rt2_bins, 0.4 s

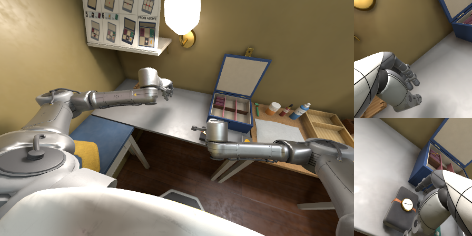R 513 -51 28, 1 0 -100, 99 -12 1, 74, tips 9 -10 133, 16 112 134, 7 47 80, -11 44 71. L 633 223 133, 10 -2 -99, -99 12 -10, 17, tips 16 -34 134, 26 -67 136, 7 -67 135, -11 -43 71. Base. Camera 128 22 604, 60 17 -78, 28 -96 0

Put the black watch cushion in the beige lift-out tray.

0 128 128 128 128 128 128 121 130 140 129 128 118 130 128 128 128 128 128 128 128 128 128 128 128 128 212 128 128 128 128 128 128 128 128 128 128 128 128 128 128 128
